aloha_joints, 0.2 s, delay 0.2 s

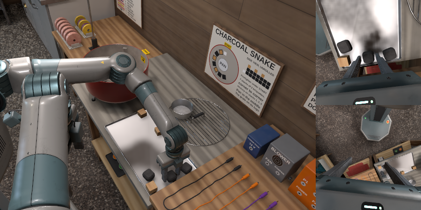R joints 114 25 -76 123 -58 98 -78, 381 -80 442, 0 0 -100, 0 100 0, 128. L joints 83 24 -109 77 90 -67 -6, 669 145 31, 0 0 -100, 86 51 0, 57. Torso joints 675. Base. Camera 578 -453 1034, 3 72 -70, 100 0 3
[1.453, 0.427, -1.907, 1.348, 1.564, -1.166, -0.102, 0.45, 1.984, 0.443, -1.334, 2.148, -1.018, 1.705, -1.356, 1.00, 0.675, 0.000, 0.000, 0.000]

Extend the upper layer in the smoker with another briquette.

[1.448, 0.425, -1.908, 1.347, 1.557, -1.161, -0.103, 0.45, 1.985, 0.444, -1.333, 2.150, -1.017, 1.704, -1.354, 1.00, 0.675, 0.000, 0.000, 0.001]
